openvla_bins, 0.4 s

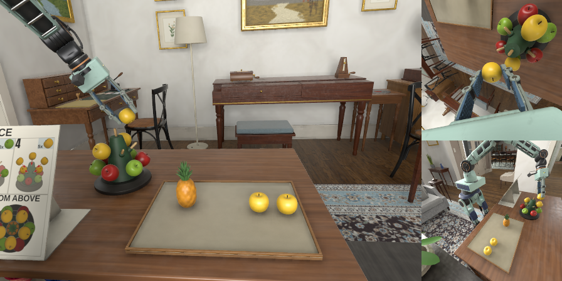R -286 -92 864, 51 70 50, -81 59 -1, 49. Base. Camera 417, -5 -94 -33

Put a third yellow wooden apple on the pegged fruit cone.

60 155 135 98 104 98 79 128 128 128
